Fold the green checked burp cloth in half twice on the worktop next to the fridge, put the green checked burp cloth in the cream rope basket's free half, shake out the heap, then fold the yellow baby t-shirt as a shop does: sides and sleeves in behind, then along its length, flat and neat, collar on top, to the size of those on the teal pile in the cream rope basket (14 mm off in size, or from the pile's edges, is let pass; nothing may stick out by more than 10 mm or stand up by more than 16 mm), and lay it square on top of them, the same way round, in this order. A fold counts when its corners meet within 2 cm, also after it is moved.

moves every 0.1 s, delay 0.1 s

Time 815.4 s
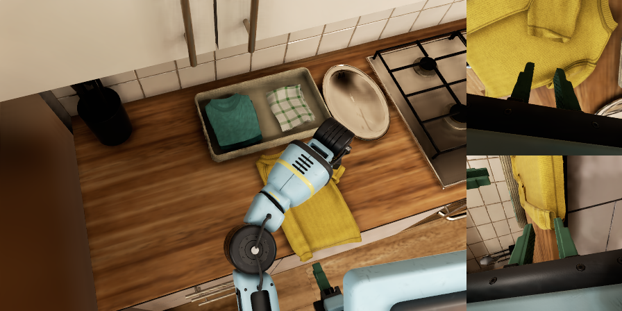C565 R556752283477534591519594470029e624788234 L557735343500600500522500598029e508690283

L500499500
hold
hold
R506497506
R512494514500501501500
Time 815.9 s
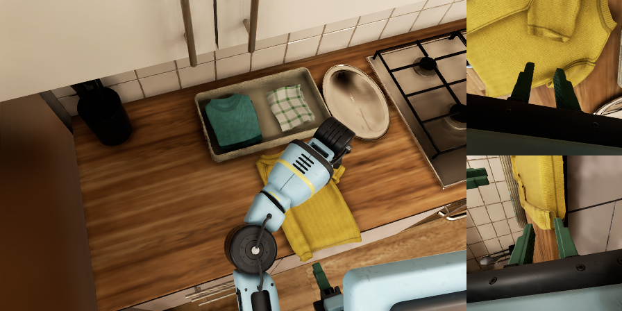C565 R556752283477534591519594470029e624788234 L557735343500600500522500598029e508689283

R519491521500502502500e510499512
R524489525499502503500e512498514
R525488526499502503500e511498513
R525487526500502502500e510498512
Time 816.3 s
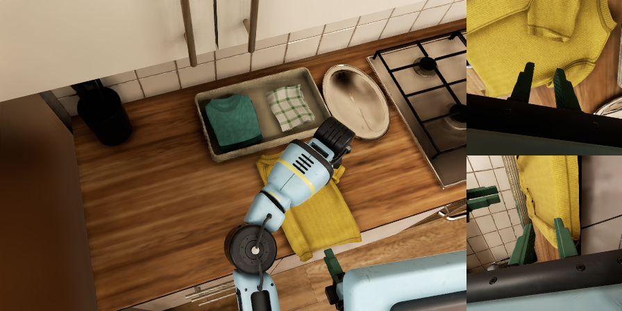C565 R565748292478534591515594469029e627788239 L557735343500600500522500598029e508689283

R526487526499502502500e510498512
R527487526499502503500e510497512
R527487525499502503500e510497512
R525488522500502502500e510495514
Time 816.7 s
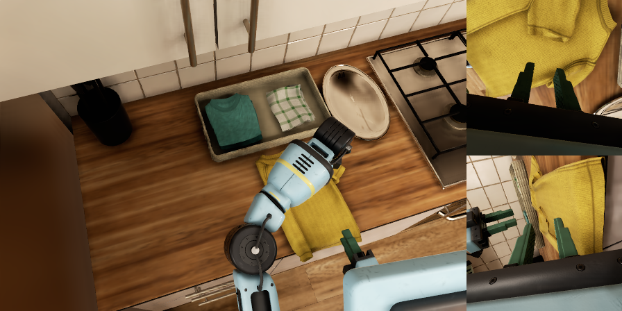C565 R577742304479534592511594467029e632787244 L557735343500600500522500598029e508689283

R515493513e516492521
R505498505500501500500e522487528
Re524483531
Re524481530
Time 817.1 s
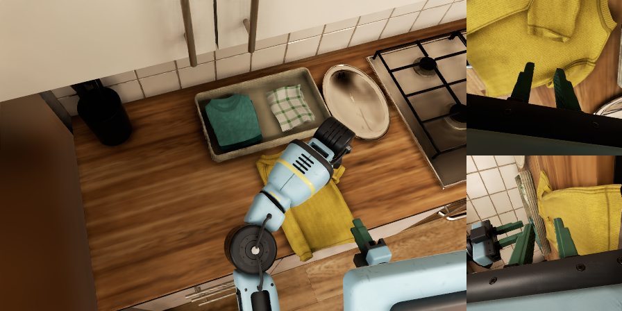C565 R582739309480534592509594467029e639783253 L557735343500600500522500598029e508689283

R501501500e522480529
Re521478528
Re520475526
Re518473525
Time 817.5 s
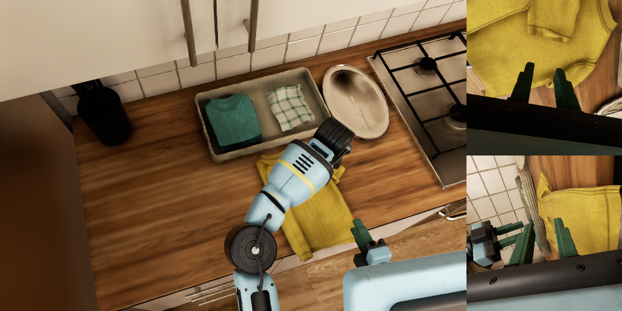C565 R582739308480534592509594468029e649775266 L557735343500600500522500598029e508689283

R501500501e517473523
R510496509498501500500e518479516
R521490518497502501500e521488507
R528487522496502501500e522491504
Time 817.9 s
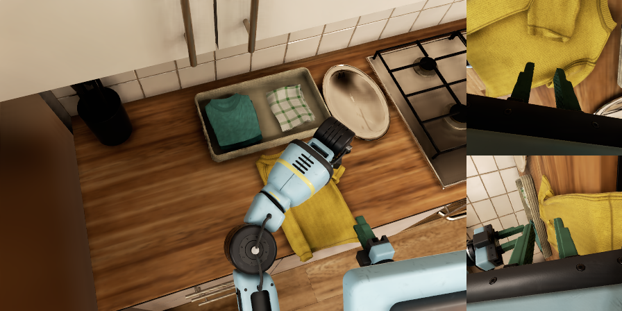C565 R585738311481535592508594466029e657764275 L557735343500600500522500598029e508689283

R530486522495501500500e520490504
R529485522494501499500e518489504
R530484522494502499500e516487504
R531484522494502499500e516486504
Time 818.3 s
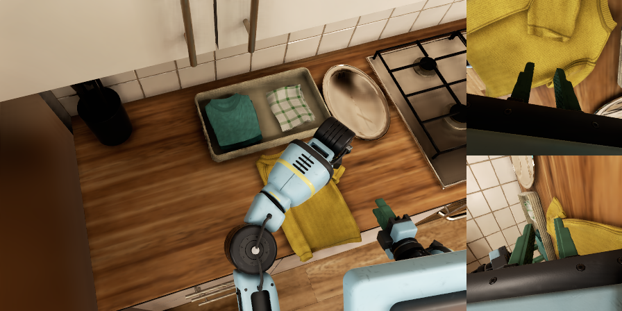C565 R596733320482541589508591460029e666759277 L557735343500600500522500598029e508689283

R531485522494502499500e515486504
R530486521494502499500e514486504
R529488519493502499500e513487503
R529489518494502499500e513487502
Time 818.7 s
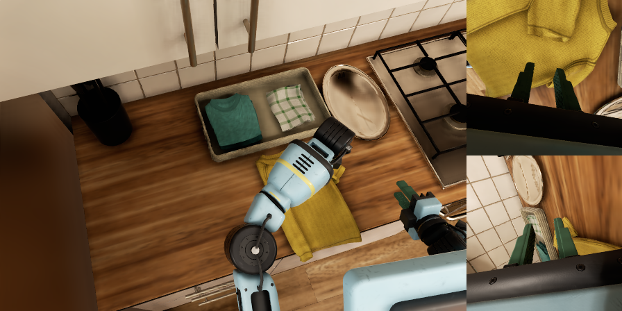C565 R611725330486551585508586450029e673753279 L557735343500600500522500598029e508689283

R528492518494502499500
R528495517491503499500e512486502
R528498516488504499500e515477504
R529499515486505498500e520470504
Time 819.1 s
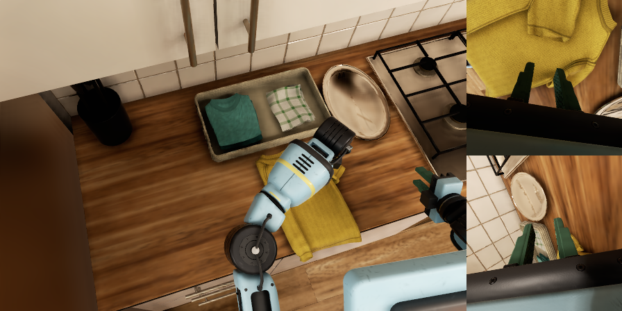C565 R624722338490561578507579439029e678748279 L557735343500600500522500598029e508689283

R529500515485505499500e521467503
R527499513486505499500e518469502
R524500511486505499500e511472503
R519500507486503499500e508475502
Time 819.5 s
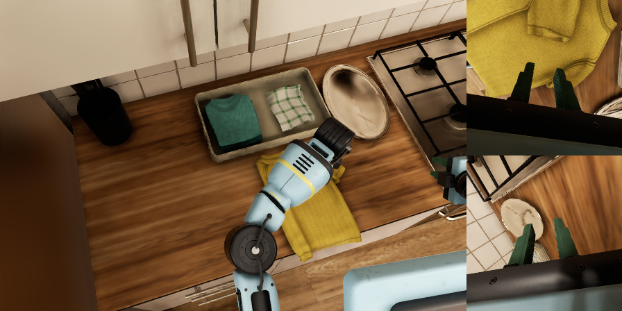C565 R636722344497577564503564423029e686734281 L557735343500600500522500598029e508689283

R516501504487501498500e505477502
R513502501488496497500e505479501
R510503500489492496500e508481498
R509503500490490496500e507482498
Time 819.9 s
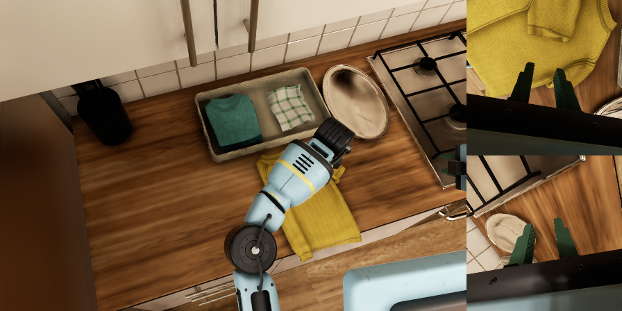C565 R642723346499588547508547412029e689724282 L557735343500600500522500598029e508689283

R509504500491489495500e506484498
R508506500490489495500e505484498
R507506499490489496500e503484499
R506507498490489496500e501484500
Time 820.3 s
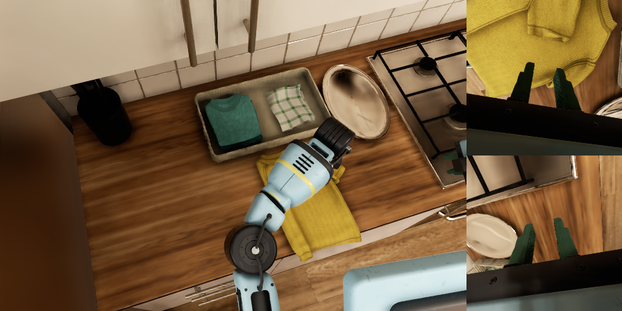C565 R646725346499594533525532409029e692716281 L557735343500600500522500598029e508689283

R505507498490489496500e499487500
R504507498491490496500e498486501
R503507498492491496500e498488500
R503506498494494497500e499490500
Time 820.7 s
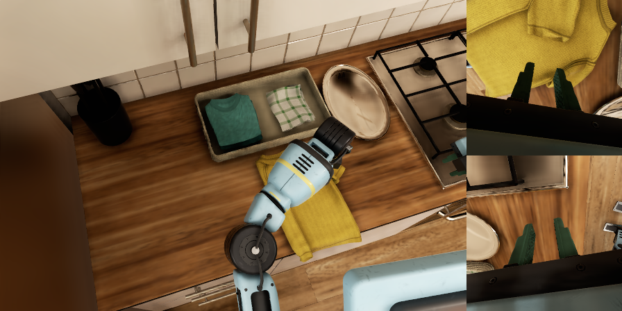C565 R648729345501598519542517411029e692710281 L557735343500600500522500598029e508689283

R501503499496496499500e499493500
R501504499497498499500
L500498501500500500500
hold
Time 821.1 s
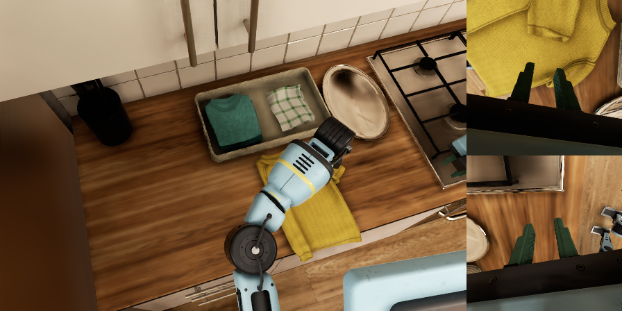C565 R648730344502599514547511412029e691707281 L557735343500600500522500598029e509689283

hold
hold
B500499506
B499497519
L500500500 B499495534
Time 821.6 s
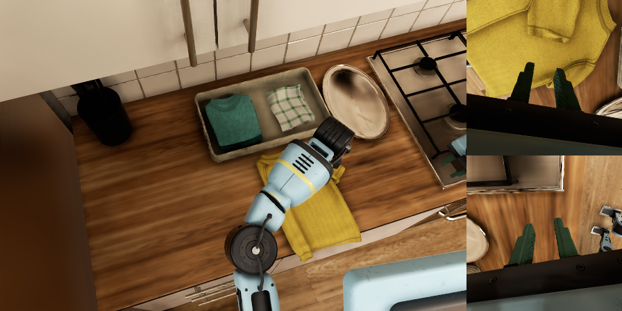C565 R648730345502599514547511413029e690707282 L557735343500600500521500598029e508689283

B498493548
B498491559
B498490566
B498490569
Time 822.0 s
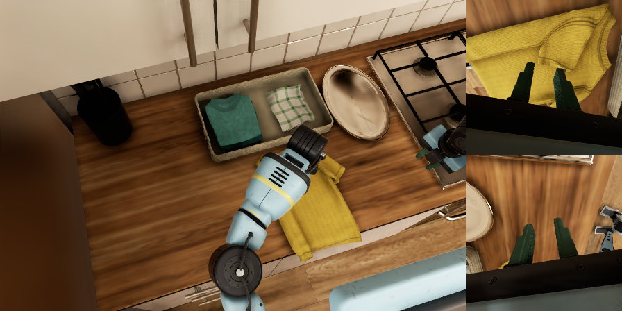C565 R629730351501599514559511420029e680707295 L539735336500600500508500600029e499689270

R500500500 B498490570
B498491566
B498492559
B498493548
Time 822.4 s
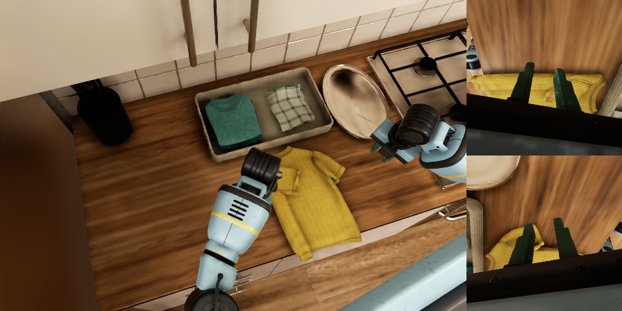C565 R598730355498599513574511434029e660707311 L513735322500600500486500599029e488689250

B498494535
B499497521
hold
hold
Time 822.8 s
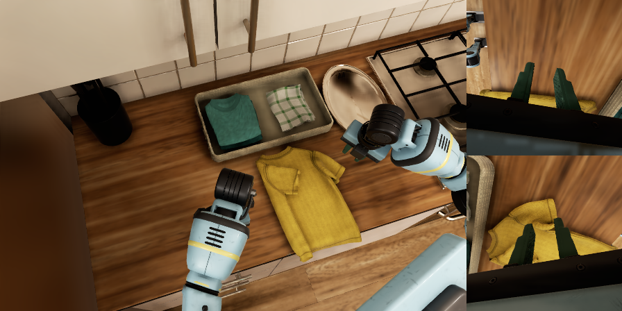C565 R582730355496599513581511443029e648707318 L501735312500600500475500597029e485689237

hold
hold
hold
hold
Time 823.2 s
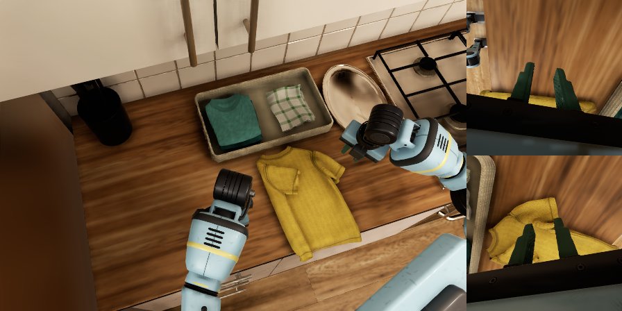C565 R582730355496599513581511443029e648707318 L501735313500600500475500597029e485689237

R499502500 L506500498503501501503
R499503500499500500500e500497500 L513500495507501501505
R499504500498500499500e500496499 L520500492511501501500
R499505500e499494500 L525500491513502502500
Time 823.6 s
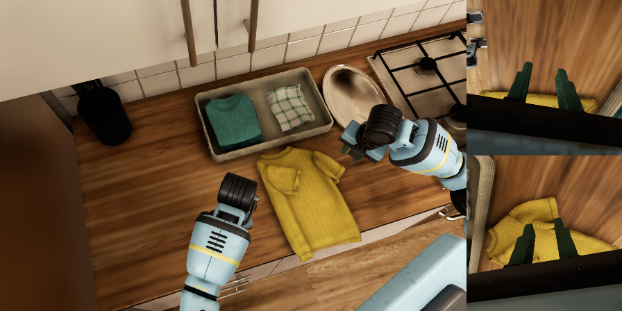C565 R581731355496599513581510443029e648707318 L504735312499600505476495597034e482689235

R498506500498500500500e499497500 L528500491514502502500
R499507501498500500500e499499500 L529502491514502502505
R498506501498500500500e498497500 L529500492514503502500
R498507500498500499500e497498500 L529502492514503502503
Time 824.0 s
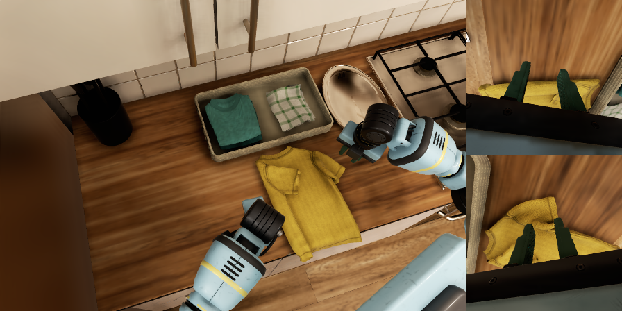C565 R581733355497599510581508442029e648705318 L516735308496596526479474594039e476685228

R499506500498500499500e498499500 L529502493514502502500
R499505500 L529501493514502502500
R500506500498500500500 L530502493513502502500
R500505500498500500500 L531501494513502502503
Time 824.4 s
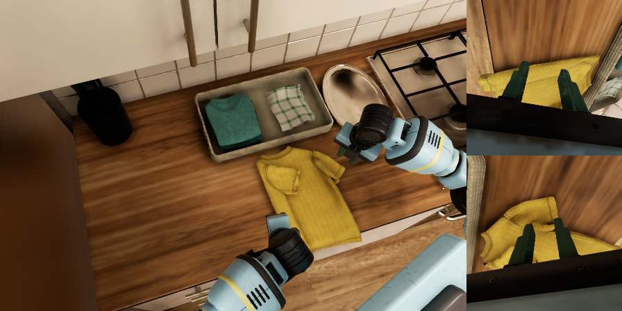C565 R580736355498600507581506442029e647705318 L528736304495588546484454587042e475684226

R500506500498500499500 L531503495513502501500
R500506500 L531503495512502501500
R500506500499499500500 L531504495511502502500
R500506501499499500500 L532506495510502502500
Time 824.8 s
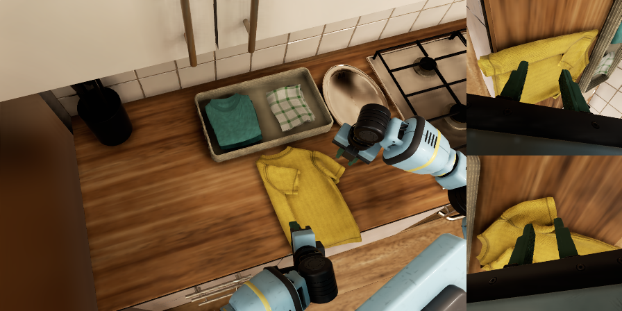C565 R580738355499600504582503442029e646706318 L542737302494578563488437577045e479682229

R500506501499500500500 L533507495510502502500
R500506500499500499500 L533508496511502501503e525502520
R500506500 L533509496511502501500e528504521
R500505500499500500500 L534510496511501502500e532506523
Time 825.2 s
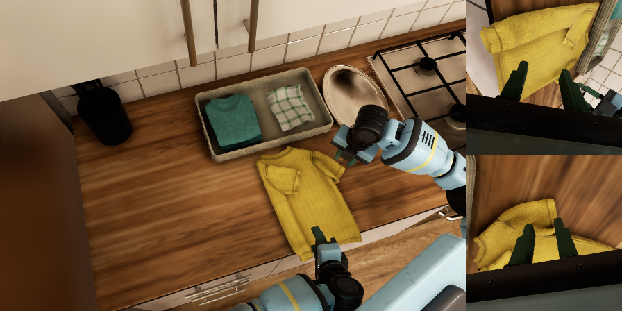C565 R580741355499600503582502443029e646707318 L557740299495566575492425566048e488683237

R500505500 L534511497511501502500e534509523
R500505500499500500500 L534511497511502502500e536510521
R500506500 L532510497509502501500e534510518
R500505499499500500500 L527509498508501501500
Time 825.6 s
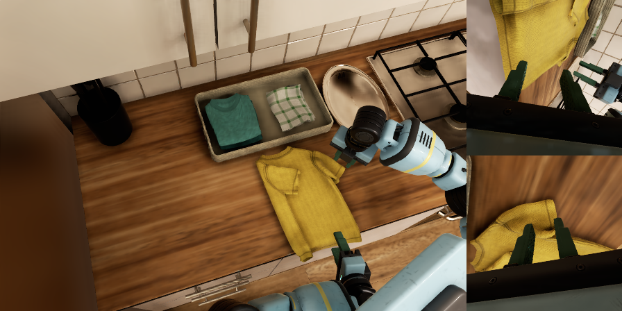C565 R580743355500600501582501443029e645708318 L572745298495553585496415553048e503687247

R500503500499500500500 L520507499507501501500
L514506499504501501500
R500500500 L507502500
L502500500501500500500
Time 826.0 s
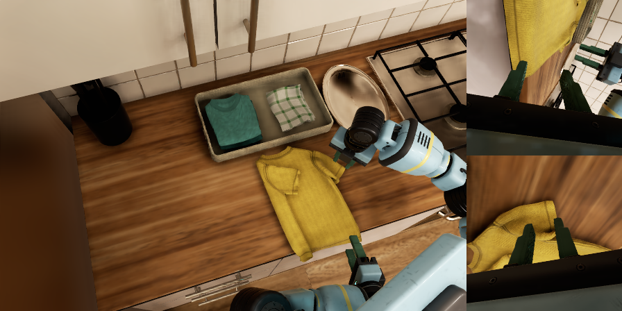C565 R580745355500600500582500443029e645709318 L581748297496544590498410544048e514690252

R500500500 L500500500
hold
L501501500500500500503
L503502499
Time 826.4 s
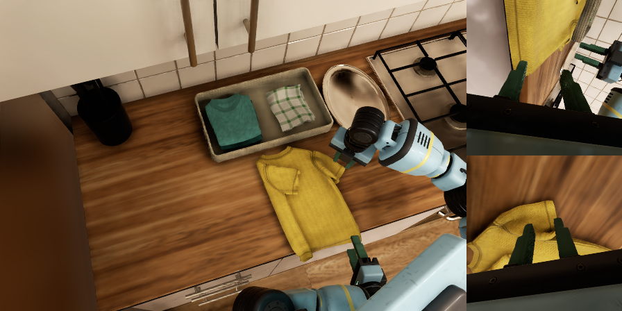C565 R580745355500600500582500443029e645709318 L582748297495543590498410543048e515691252

R500501499 L506504498e502512504
R500502499 L508506498501499500500e504520506
R500502500 L509508499e505525507
L506505500e502524505
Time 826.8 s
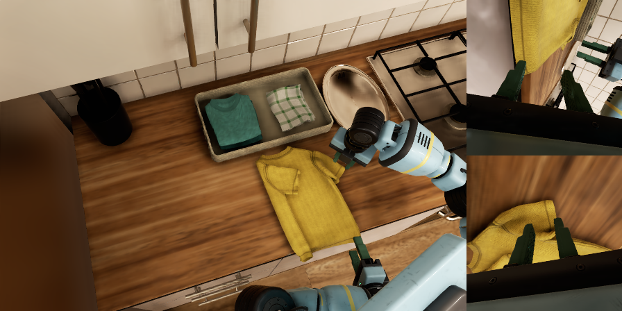C565 R580745355500600500582500443029e646709318 L584750296495543590497410543051e516695254

R500499500500499500500 Le495522502
L500500500500500501500e494521501
R499499500 L501501500500499501503e500514501
R500504500 L505507500501499500500e508507502
